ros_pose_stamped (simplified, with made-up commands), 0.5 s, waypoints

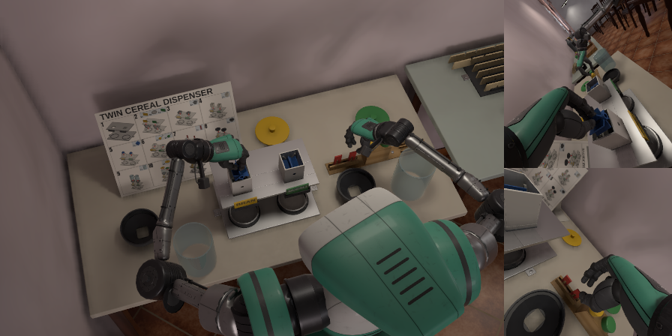R 542 -238 914, 3 6 -100, 93 38 5, 15, tips 15 32 124, 24 61 125, 7 62 125, -10 40 66, -21 39 59. L 520 140 1020, 9 -21 -97, -8 97 -21, 0, tips 16 -40 124, 25 -52 126, 6 -53 125, -10 -43 56, -22 -42 51. Base. Camera -319 304 2464, 49 -12 -86, -27 -96 -2
right_pose: {position: {x: 0.5424, y: -0.2382, z: 0.9143}, orientation: {x: -0.558, y: -0.829, z: -0.032, w: 0.003}}
right_gripper: {position: 0.0148}
right_thumb: {thumb_x: 0.0151, thumb_y: 0.0318, thumb_z: 0.1242}
right_index: {index_x: 0.0239, index_y: 0.0613, index_z: 0.1251}
right_middle: {middle_x: 0.0067, middle_y: 0.0618, middle_z: 0.1248}
right_ring: {ring_x: -0.0096, ring_y: 0.0399, ring_z: 0.0663}
right_little: {little_x: -0.0213, little_y: 0.0394, little_z: 0.0595}
left_pose: {position: {x: 0.5198, y: 0.1399, z: 1.0198}, orientation: {x: -0.044, y: 0.993, z: -0.106, w: 0.043}}
left_gripper: {position: 0.0000}
left_thumb: {thumb_x: 0.0157, thumb_y: -0.0405, thumb_z: 0.1239}
left_index: {index_x: 0.0246, index_y: -0.0523, index_z: 0.1256}
left_middle: {middle_x: 0.0061, middle_y: -0.0534, middle_z: 0.1247}
left_ring: {ring_x: -0.0099, ring_y: -0.0431, ring_z: 0.0558}
left_little: {little_x: -0.0219, little_y: -0.0422, little_z: 0.0507}
base: {forward: 0.0000, left: 0.0000, turn_left: 0.000}

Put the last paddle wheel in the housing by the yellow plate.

right_pose: {position: {x: 0.5423, y: -0.2383, z: 0.9143}, orientation: {x: -0.558, y: -0.829, z: -0.032, w: 0.003}}
right_thumb: {thumb_x: 0.0153, thumb_y: 0.0318, thumb_z: 0.1242}
right_index: {index_x: 0.0239, index_y: 0.0606, index_z: 0.1253}
right_middle: {middle_x: 0.0067, middle_y: 0.0619, middle_z: 0.1248}
right_ring: {ring_x: -0.0096, ring_y: 0.0399, ring_z: 0.0664}
right_little: {little_x: -0.0210, little_y: 0.0393, little_z: 0.0590}
left_pose: {position: {x: 0.5231, y: 0.1404, z: 1.0119}, orientation: {x: -0.042, y: 0.992, z: -0.108, w: 0.053}}
left_thumb: {thumb_x: 0.0195, thumb_y: -0.0623, thumb_z: 0.1145}
left_index: {index_x: 0.0207, index_y: -0.0419, index_z: 0.1214}
left_middle: {middle_x: 0.0053, middle_y: -0.0435, middle_z: 0.1191}
left_ring: {ring_x: -0.0101, ring_y: -0.0433, ring_z: 0.0557}
left_little: {little_x: -0.0216, little_y: -0.0422, little_z: 0.0506}
